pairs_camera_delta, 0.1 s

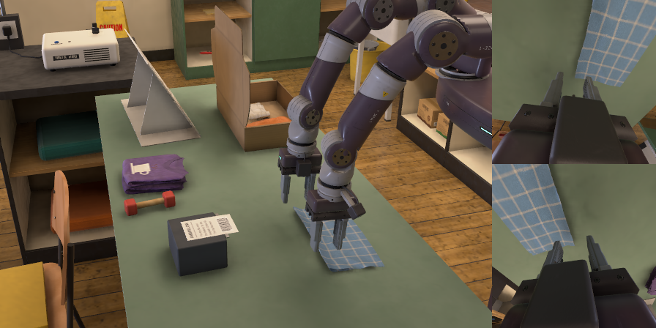R 123 78 1463, -5 89 46, -98 3 -17, 48. L 172 169 1281, -5 89 46, 97 -6 23, 41. Base. Camera 815, -1 -89 -47

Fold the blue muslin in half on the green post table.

R: position x=+6 y=-8 z=-9 rotation rx=+0.0 ry=+7.4 rz=+2.9 grip=+2 | L: position x=+5 y=-9 z=-14 rotation rx=+2.3 ry=+0.1 rz=-0.3 | base forward=+0 left=+0 turn_left=+0.0
